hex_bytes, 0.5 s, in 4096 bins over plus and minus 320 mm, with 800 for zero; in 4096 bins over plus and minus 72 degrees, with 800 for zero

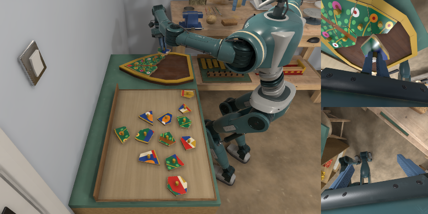R 494 511 1410, 0 100 0, 69 0 73, 110. L 20 678 1191, 15 96 -25, 86 0 51, 11. Base. Camera 801, 0 71 71, 100 0 0

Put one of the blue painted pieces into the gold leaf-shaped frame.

8008008008008008000008B596C9287C17F9721FF9800800800
